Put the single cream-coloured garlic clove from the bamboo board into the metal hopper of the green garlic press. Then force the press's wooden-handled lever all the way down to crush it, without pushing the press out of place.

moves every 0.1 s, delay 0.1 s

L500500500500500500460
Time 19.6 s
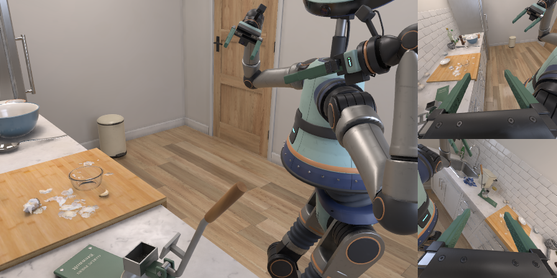C522 R522543538472537411409460512080e544583625 L546543444434539564571504570080e583588385

L495505499500500500460
L488513497500500500460
L479522494500500500466
L472530492
L466535492
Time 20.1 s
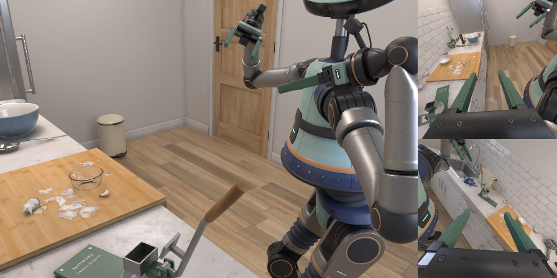C522 R522543538472537411409460512080e544583625 L540550442434539564571504570047e584594387

L463536494
L462535497
L460535500e510518513
L459533503
L458530506
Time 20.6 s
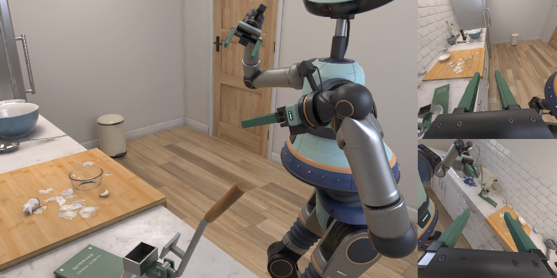C522 R522543538472537411409460512080e544583625 L519569441435539565572504570035e589609396

L457527511
L457525515
L458521519
L458518522
L458514526500499500500
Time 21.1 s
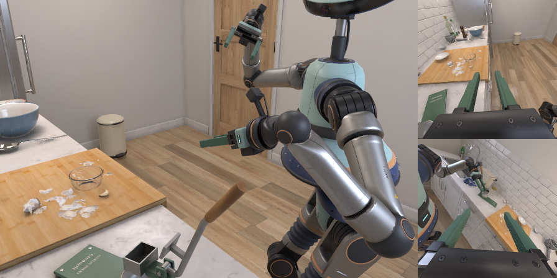C522 R522543538472537411409460512080e544583625 L496583449435539565572504570035e587609395

L458511530
L462507529500496499500
L468504525500492498500
L474503520500488497500e469480498
L478502515501485495500
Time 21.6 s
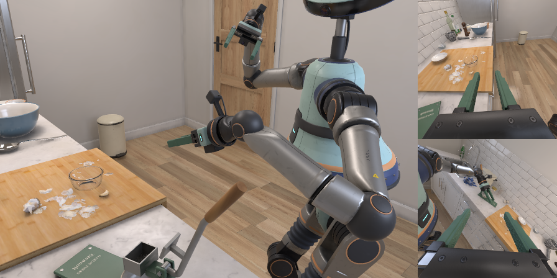C522 R522543538472537411409460512080e544583625 L476589463431541560567503575035e571593388

L480501514501482494500
L480501513501481495500
L481501513501482495500
L482502513501482494500
L482502513500483494500
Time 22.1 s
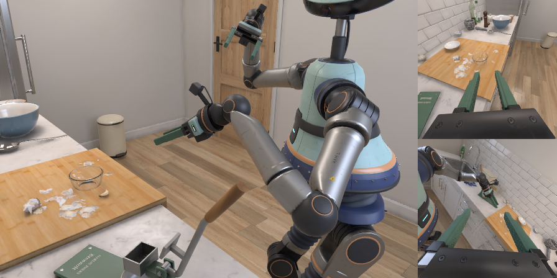C522 R522543538472537411409460512080e544583625 L466590472420548536540496592035e550599399

L482503513500483495500
L482504512500482495500
L483505512500483494500
L483506512500483494500e473490531
L483508511501483494500e475483527
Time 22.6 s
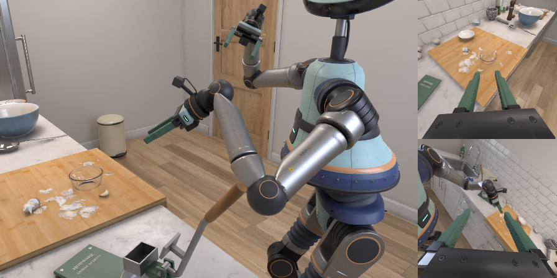C522 R522543538472537411409460512080e544583625 L456592479419557510507493599035e530601419

L483509509501483494500e478482525
L482511507500483494500e481483526
L482512506500483495500e484483526
L483514505500483495500e486483525
L484516503501483494500e487483525
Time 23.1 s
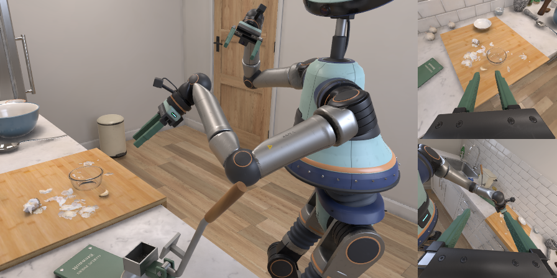C522 R522543538472537411409460512080e544583625 L446598483426566484474494596035e518592433

L485517501501483494500e489484524
L486518499500483494500e491485525
L487519497500483494500e493486525
L489520495501484495500e494486522
L490520494501487496500e496489518
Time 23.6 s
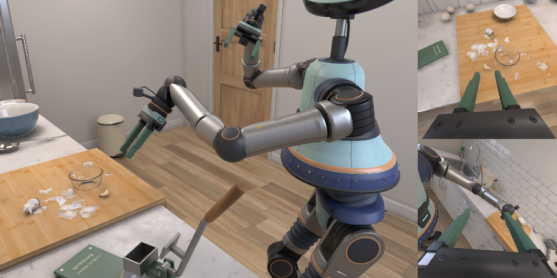C522 R522543538472537411409460512080e544583625 L438608482443573463444498583035e513583447

L491517493500491497500e498492512
L492515494500495498500e499494506
L494511495e500496499
hold
hold
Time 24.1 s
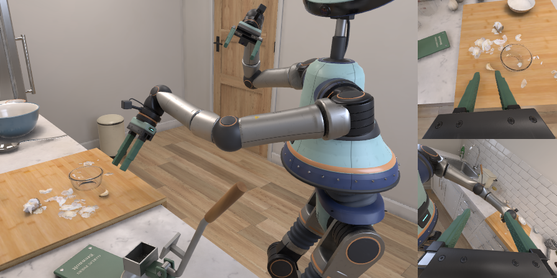C522 R522543538472537411409460512080e544583625 L434616479451575456434501575035e511579453

hold
hold
L496507497501500500500e499498499
L491515494501500499500e499496500
L486523490502500498500e499497502
L483527490502500498500e500500507
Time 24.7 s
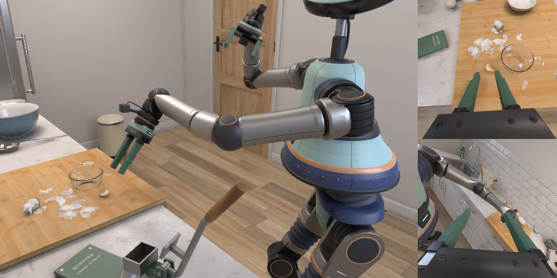C522 R522543538472537411409460512080e544583625 L432619478451576457434500575035e511578452

L484526489502499498500
L487522491
L491516494
L494509497
L497504498
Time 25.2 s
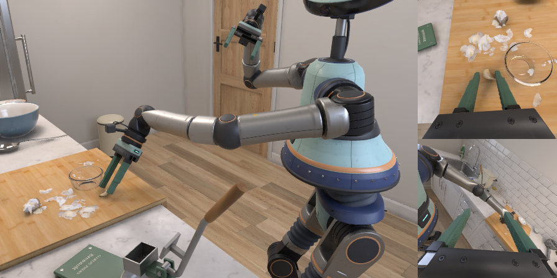C522 R522543538472537411409460512080e544583625 L425631473454579459433500574035e511579457

hold
hold
hold
L499503500500500500497
L499506500500500500496
L499505500500500500497
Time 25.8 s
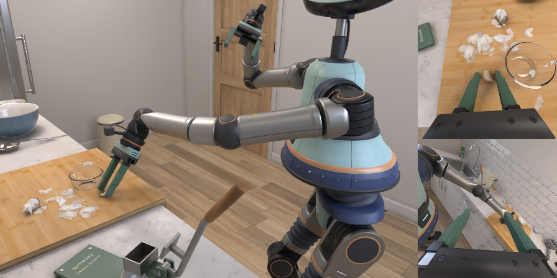C522 R522543538472537411409460512080e544583626 L424633472454578459433500574032e511580458

L499504500
L499504500501500499497
L500504499
L500504499501501500497
L501504499
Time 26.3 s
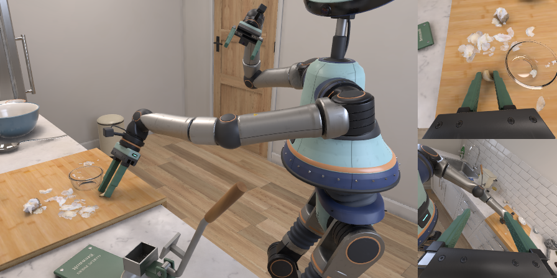C522 R522543538472537411409460512080e544583626 L424633472454579459433500574027e511580459

L500504499500500500497
hold
L499504500501500500497
hold
L500504500501500500497
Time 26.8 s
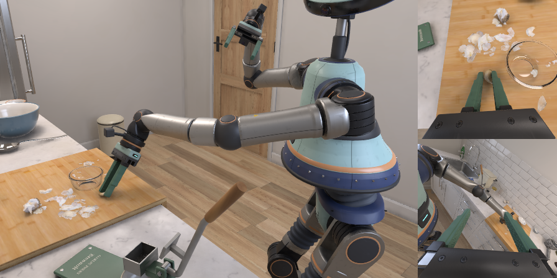C522 R522543538472537411409460512080e544583625 L424633471454578459433500575019e511580458

hold
hold
L501496501
L502486502
L503471502500499500500
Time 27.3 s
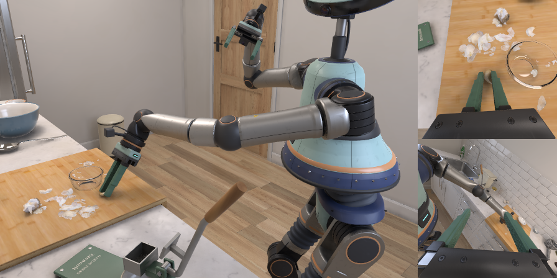C522 R522543538472537411409460512080e544583626 L424633472454579459433500575018e511580457

L506462501500498499500
L511457497501497499500
L515456490501496499500
L519461479500495500500
L522469471500495500500
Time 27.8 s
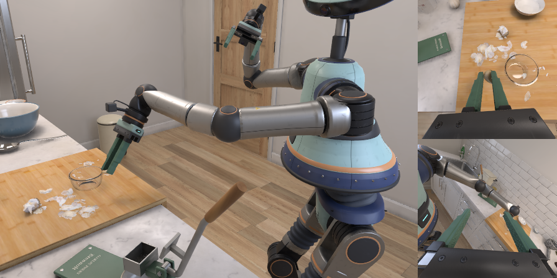C522 R522543538472537411409460512080e544583625 L429613470456579458430500572017e510571451

L524479464501495499500
L526488459501495499500e510492455
L526495457501495499500e513494456
L526498455500495499500
L526501456500495499500
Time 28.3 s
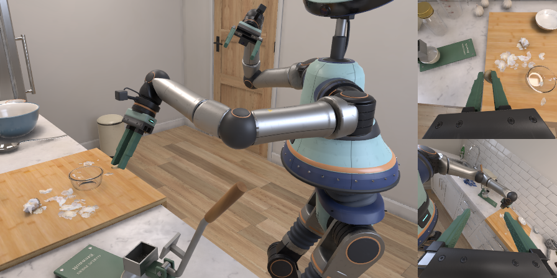C522 R522543538472537411409460512080e544583625 L442602451460580455424499565017e515567428

L526501456501494499500
L525499457501495499500
L525499456500495499500
L525500457500495499500
L525500457501495499500
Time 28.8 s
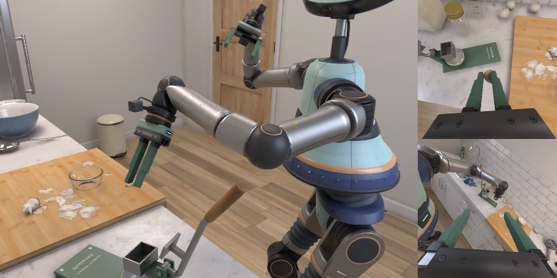C522 R522543538472537411409460512080e544583625 L456602427465581452419499558017e528568408

L525500457501495499500
L525500458500495499500
L523500461500496499500
L520499467500496500500
L514499476500497500500
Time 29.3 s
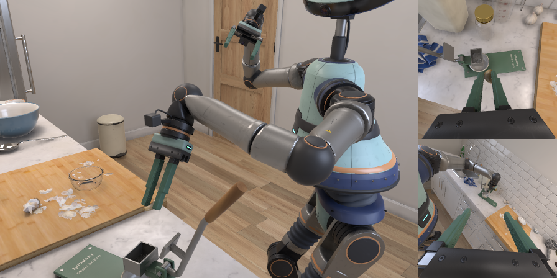C522 R522543538472537411409460512080e544583625 L470602404471582450414500551017e544568393

L509500484500498499500
L504500492
hold
hold
L500500501
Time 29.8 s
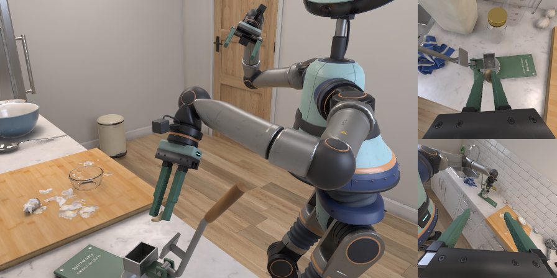C522 R522543538472537411409460512080e544583625 L475602397473582449412500548017e550568390

L500501500
L497502496
L494504490500499500500
L490506484
L487507481500499500500
L486510480
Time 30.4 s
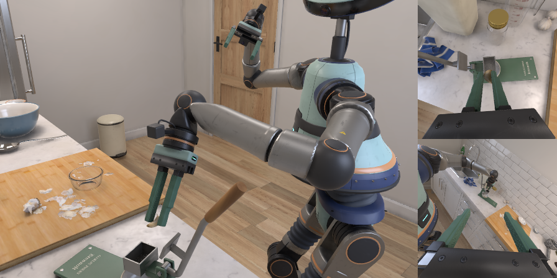C522 R522543538472537411409460512080e544583625 L472603393473582449412500547017e550568390

L487513482500499501500
L491515486500498501500
L495515492
L497511496
L499507499
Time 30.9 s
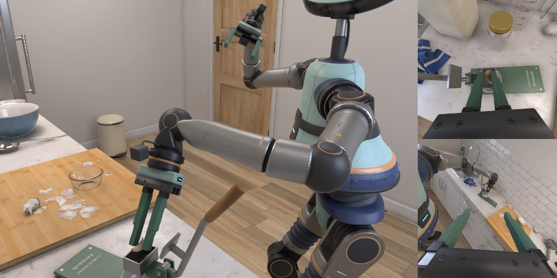C522 R522543538472537411409460512080e544583625 L467610384474582449411500545017e549570391

L500503500
hold
hold
L500500500500500500515
hold
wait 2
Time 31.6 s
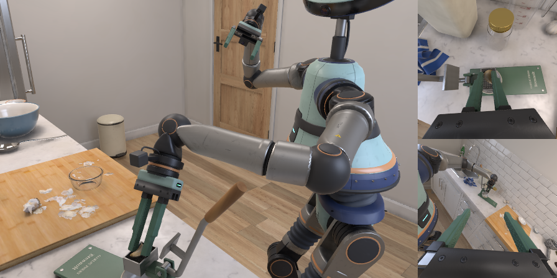C522 R522543538472537411409460512080e544583625 L466612384474582449411500545017e549571391

hold
hold
hold
hold
hold
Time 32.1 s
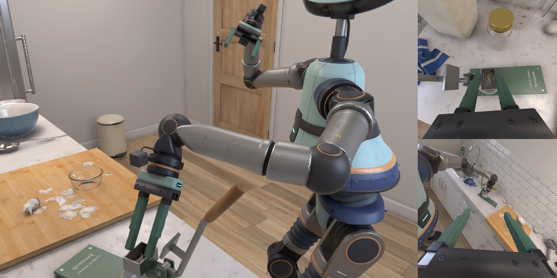C522 R522543538472537411409460512080e544583625 L466612384474582449411500545032e549571391

hold
hold
L502491504500500500525
L504480508
L506468512502499502500
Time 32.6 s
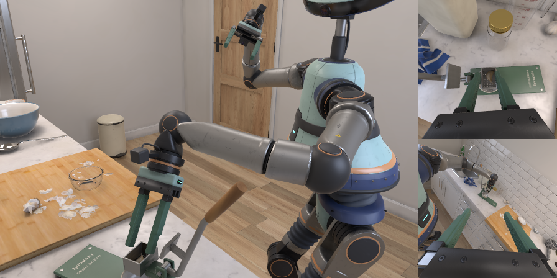C522 R522543537472537411409460512080e544583625 L467609385474582449411500545039e549571391

L509461515504499505500e503488497
L514457512505498506500e509486496
L518457507505498506500
L524460501506498506500
L529465493506498506500
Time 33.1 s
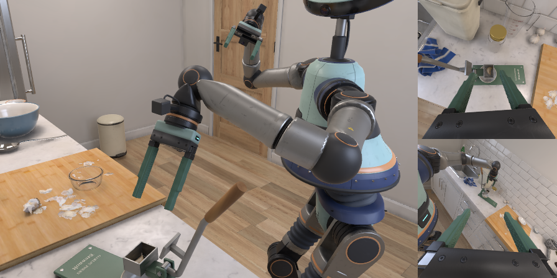C522 R522543538472537411409460512080e544583625 L474588391467583454410488542057e552565389

L533469486505499506500
L535473482505499506500
L535476480505498506500
L536476479505498506500
L535477479505498506500
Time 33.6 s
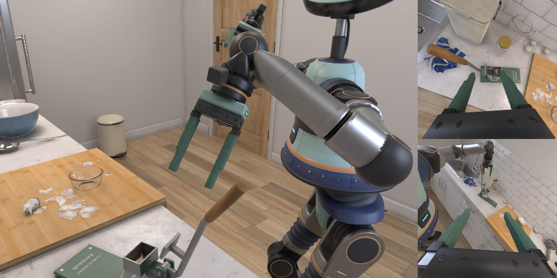C522 R522543538472537411409460512080e544583626 L492572383458582461411473537057e570563383

L535477478505499506500
L536479476506499506500
L532485474506498506500
L515504473504498505500e525507500
L496523474503499503500e520507501
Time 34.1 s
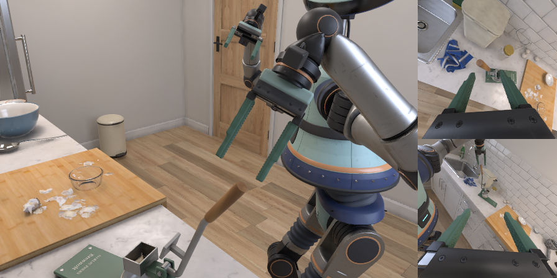C522 R522543538472537411409460512080e544583625 L510562370450580468414459531057e588565382

L485530479e513504500
L483528486e506501500
L487519493e502500499
L492512495e501500499
L496506497e502500500
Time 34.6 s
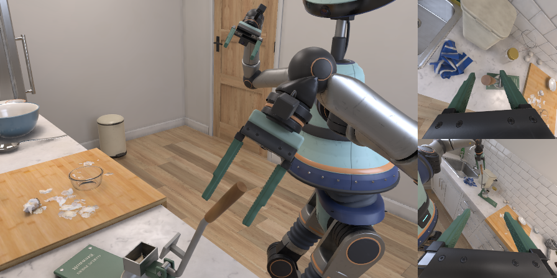C522 R522543538472537411409460512080e544583625 L504575362449580470415457530057e594567383

Le502500500
hold
hold
L498498502497502500475
L495495504495504499500
L491492506492507498500
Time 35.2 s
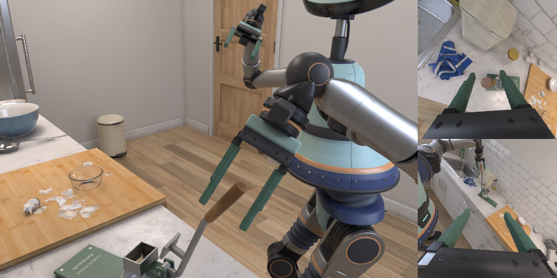C522 R522543538472537411409460512080e544583625 L503576361448580469415457532053e595566383

L488491508489509497500
L485490509487511497500
L483488510486512497500
L481489510486512496500
L479490511486511496500
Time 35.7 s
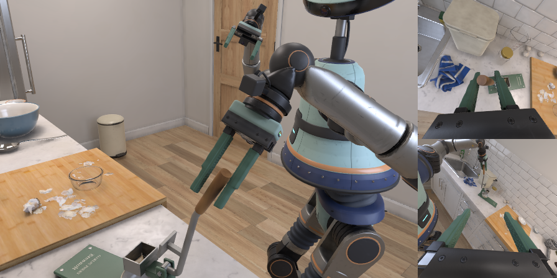C522 R522543538472537411409460512080e544583625 L496570365446575462421471554033e588565382

L476489512485510496500
L474490512484510497500
L472492514484509496500
L470493515484508496500
L467495516483507496500
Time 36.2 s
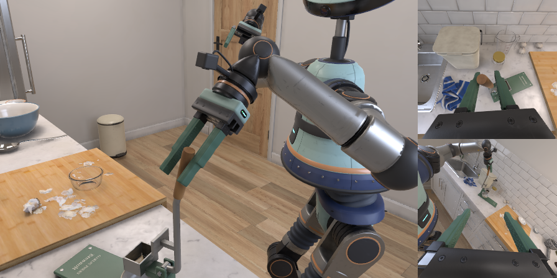C522 R522543538472537411409460512080e544583625 L483565372444567452432495573033e574564383

L466498517483507496500e468497509
L464501518483506495500e467496511
L464503518483505495500e466498513
L463507519482504495500e464501516
L464511518482503495500e467502517
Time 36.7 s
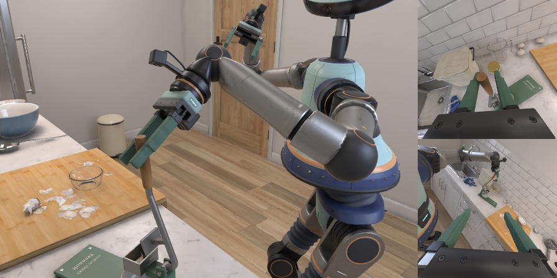C522 R522543538472537411409460512080e544583626 L464564381443555440443526578032e555563388

L466514518483502494500e468502519
L467516517483502494500
L468520516483501493500
L470523515483501492500e472503524
Re500500500 L473525514484501491500e475497524
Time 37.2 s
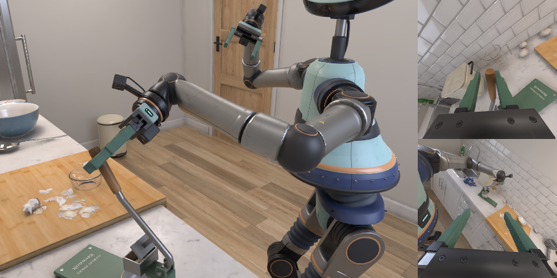C522 R522543538472537411409460512080e544583626 L445573391446540426451557566033e537564399

L475526513484500491500e474495528
L478527512484499491500e477497529
L480529511485499491500e477498532
L485526508488499491500e481501529
L489521506491500492500e485503524
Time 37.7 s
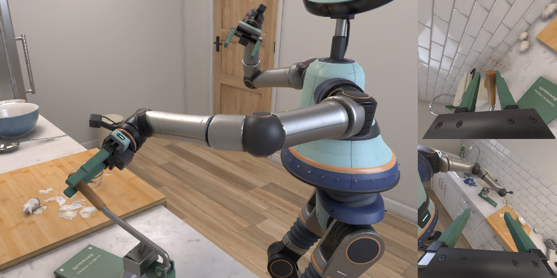C522 R522543538472537411409460512080e544583626 L431588397452524416463582544033e523563414

L492519505495501494500e489503518
L493518504497501496500e494500514
L495516504498501497500e495499512
L496515504499501497500
L496517504499501496500
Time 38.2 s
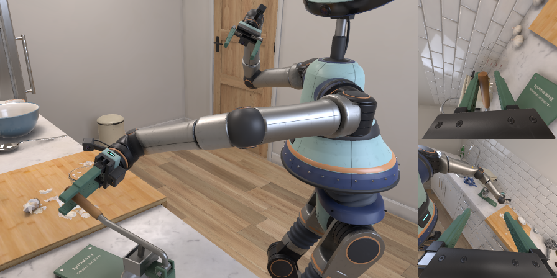C522 R522543538472537411409460512080e544583626 L427598400454520413472589535033e517564424

L495522505499502495500
L494527506499502494500
L493532506499502493507
L493536507499503492500
L493540507500504491500
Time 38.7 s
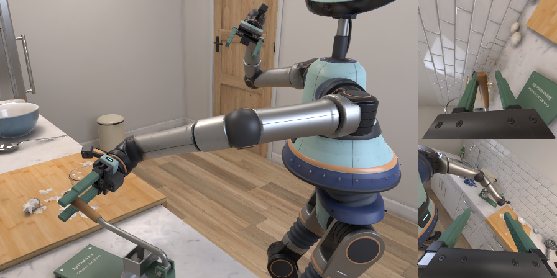C522 R523542538472536411409460512080e544583626 L426601400455517412476592530038e515567429

L492543507500504491500
L493543507501503491500
L494539507502503492500
L495536506502503494500
L496534506
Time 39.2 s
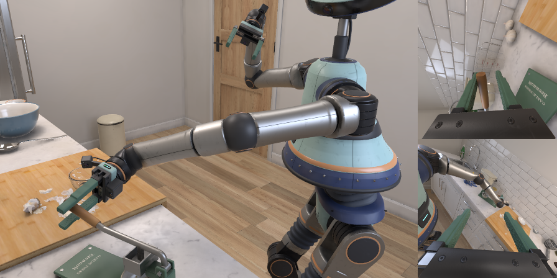C522 R524542538472536411409460512080e544583626 L425606401455517412483595527039e514571432

L496533506
L496532506503502495490
hold
L496532506503502495496
L496505499501500499500
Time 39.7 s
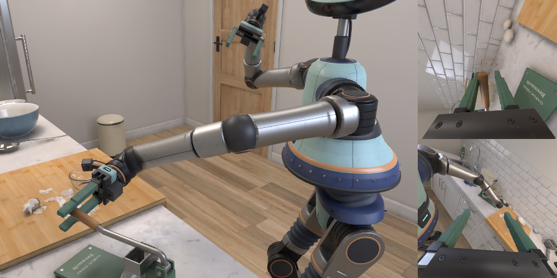C522 R523542538472536411409460512080e544583626 L425607401455516412485595525034e514572433

L496503498501500500496
hold
hold
hold
L505503508501500499516
